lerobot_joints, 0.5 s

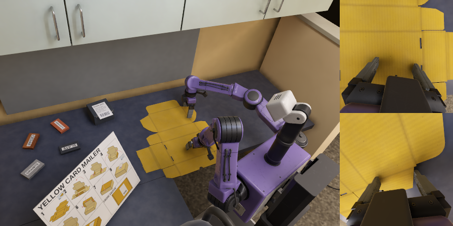R joints 101 8 63 43 -30 -100 -2, 646 -105 15, -5 3 -100, 89 -45 -6, 94. L joints 163 -5 34 132 -58 -11 69, 407 36 19, 39 -18 -90, -42 -91 0, 94. Torso joints 538. Base. Camera -154 824 1188, 51 -50 -71, -62 -78 11
{"right_j1.pos": 101.5, "right_j2.pos": 7.8, "right_j3.pos": 63.2, "right_j4.pos": 43.4, "right_j5.pos": -29.8, "right_j6.pos": -100.2, "right_j7.pos": -1.9, "right_grip.pos": 100, "left_j1.pos": 162.7, "left_j2.pos": -5.3, "left_j3.pos": 33.8, "left_j4.pos": 132.3, "left_j5.pos": -57.5, "left_j6.pos": -11.5, "left_j7.pos": 68.9, "left_grip.pos": 100, "t1.pos": 537.8, "forward.pos": 0.0, "left.pos": 0.0, "turn_left.pos": 0.0}

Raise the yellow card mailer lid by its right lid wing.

{"right_j1.pos": 101.7, "right_j2.pos": 8.0, "right_j3.pos": 63.2, "right_j4.pos": 44.3, "right_j5.pos": -29.0, "right_j6.pos": -100.9, "right_j7.pos": -1.3, "right_grip.pos": 100, "left_j1.pos": 162.0, "left_j2.pos": -7.3, "left_j3.pos": 33.2, "left_j4.pos": 131.5, "left_j5.pos": -57.5, "left_j6.pos": -10.3, "left_j7.pos": 69.9, "left_grip.pos": 100, "t1.pos": 536.9, "forward.pos": -0.2, "left.pos": 0.0, "turn_left.pos": 0.0}
